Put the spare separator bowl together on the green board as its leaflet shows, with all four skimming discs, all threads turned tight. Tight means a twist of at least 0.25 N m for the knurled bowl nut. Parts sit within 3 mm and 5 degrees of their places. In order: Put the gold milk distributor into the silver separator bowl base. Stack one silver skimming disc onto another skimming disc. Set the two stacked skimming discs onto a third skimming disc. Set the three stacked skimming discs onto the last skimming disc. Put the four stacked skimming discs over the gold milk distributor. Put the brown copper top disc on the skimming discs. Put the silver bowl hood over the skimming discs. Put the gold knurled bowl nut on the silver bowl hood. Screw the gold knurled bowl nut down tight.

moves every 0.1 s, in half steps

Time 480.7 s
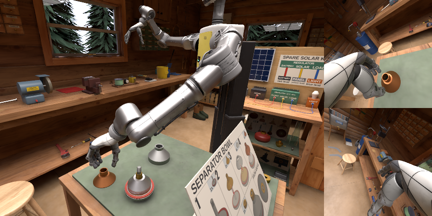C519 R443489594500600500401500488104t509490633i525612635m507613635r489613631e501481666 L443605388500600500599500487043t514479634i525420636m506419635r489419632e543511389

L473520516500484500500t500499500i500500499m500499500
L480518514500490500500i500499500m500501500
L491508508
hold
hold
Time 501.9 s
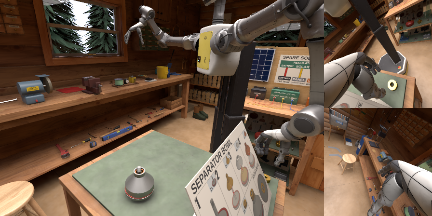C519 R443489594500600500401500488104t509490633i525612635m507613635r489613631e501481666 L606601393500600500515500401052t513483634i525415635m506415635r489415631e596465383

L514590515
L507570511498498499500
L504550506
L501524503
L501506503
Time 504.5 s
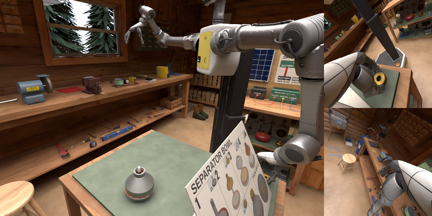C519 R443489594500600500401500488104t509490633i525612635m507613635r489613631e501481666 L607624395500600500516500401033t515473633i525425635m507424635r489429631e598489380

L502478501t501479495i498514497m500508498
L502468501t501481495i498513497m500507498
L502448501500502500500t501483496i498511497m500506498
L499428502500504500500t500484496i499510497
L498408499500506500500t500485496m500505498
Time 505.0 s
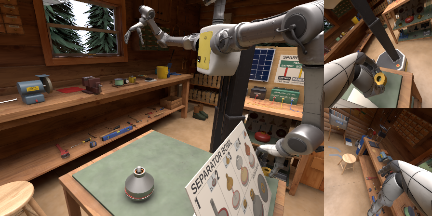C519 R443489594500600500401500488104t509490633i525612635m507613635r489613631e501481666 L607613394500600499515499401033t515474634i525425635m507424635r489429631e597478381

L494398498502508501500t500486497i499509498
L490392492502506501500t500485497i498510498
L484392486502504501500t500483496i498511498m500506499
L477394482t501482495
L468398476502496501500t500482495i499511497
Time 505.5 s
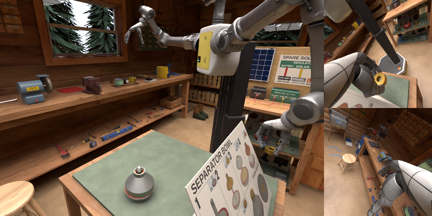C519 R443489594500600500401500488104t509490633i525612635m507613635r489613631e501481666 L603585391500600499510499400033t515474634i525425636m507424635r489429631e594453387

L461402472500492500500t500484496
L453408469500488500500t500485497i499510498m500506498
L444414466502484501500t500486497e498448531
L435420461502480501500t500486497m500505498
L429430461502476501500t500486497i499509498
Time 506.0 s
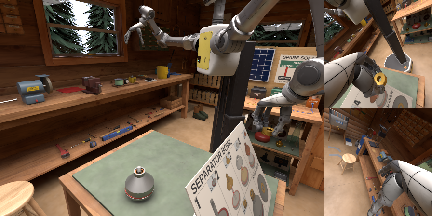C519 R443490594500600500401500488104t509490633i525612635m507613635r489613631e501481666 L589562382501600500522499402034t514474634i525425636m507424635r489429631e592436396

L422436463499472502500t500487497
L413448464499468502500t500487497i498508498
L408458467499466502500t500487497
L402468471499466502500t500487497m500504499
L397478474499464502500t500487497
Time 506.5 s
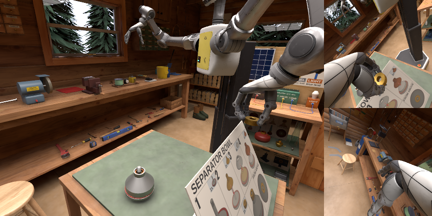C519 R443489594500600500401500488104t509490633i525612635m507613635r489613631e501481666 L565549373501600500549499413034t514475634i525425636m507424635r489429631e591431399

L395492479499462502500t500486497i499509498
L394502481499462502500t500486497
L393512487499464502500t500486497
L393522491499464504500t500486497m500505498
L396530496499466504500t499486497
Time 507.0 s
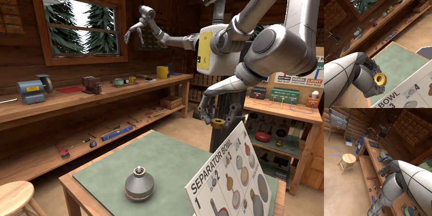C519 R443489594500600500401500488104t509490633i525612635m507613635r489613631e501481666 L536551368501600500575499434034t514474634i525425636m507424635r489429631e589438394

L400536502499468502500t499487497
L401542505497468501500t499486497
L404548508497468503500t499486497
L408554511499470504500t499486497
L409558514499472504500t499486497
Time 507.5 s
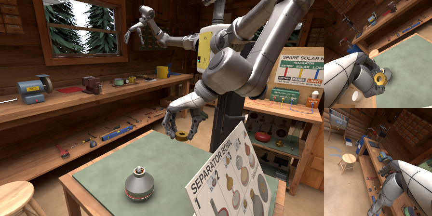C519 R443489594500600500401500488104t509490633i525612635m507613635r489613631e501481666 L510563369502600501590499457034t514475634i525425636m507424635r489429631e589456385

L413560515497474503500t499486497
L414564517497474503500t499486497
L416568522499474502500t499486497
L418570525499474502500t499486497
L425568528499476502500t499486497
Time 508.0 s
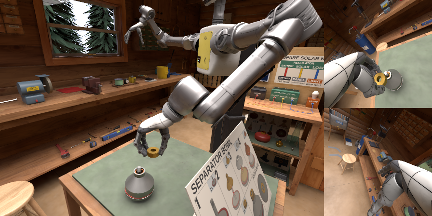C519 R443489594499600500401500488104t509490633i525612635m507613635r489613631e501481666 L488581373502600501598498480034t514475634i525425636m507424635r489429631e582483379

L438562528499478504500t499486497
L457546521499480504500t499486497
L477530513497484501500t499486497
L491512508497490501500t499486497
Lt499486497
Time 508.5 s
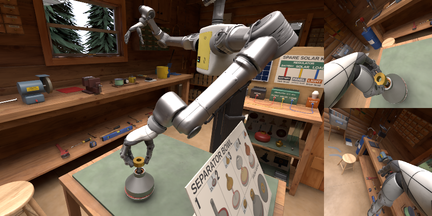C519 R443489594500600500401500488104t509490633i525612635m507613635r489613631e501481666 L477593377501600500600499496034t514475634i525425636m507424635r489429631e571491380

Lt499486497
Lt499486497
L501500503t499486497
L501508503504500501500t499486497
L503516503508500501500t499486497
